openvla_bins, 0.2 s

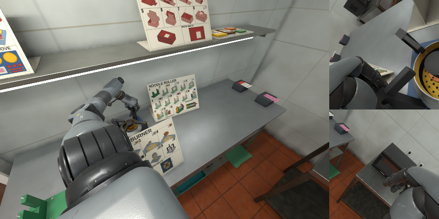R 566 190 62, 0 73 68, 81 -40 43, 96, tips 17 -13 122, 29 106 123, 6 107 125, -18 107 121. L -226 3 918, 1 55 84, -99 -9 7, 14, tips 16 -29 123, 25 -59 125, 6 -59 124, -13 -42 56. Base. Head 54 43. Camera 768, 0 -73 -68

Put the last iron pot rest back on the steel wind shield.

128 128 128 128 128 128 255 128 128 128 128 128 128 128 128 128 128 128 128 128 134 133 128 128 128 0 128 128 128 128 128 128 128 128 128 128 128 128 128 128 128 128 128
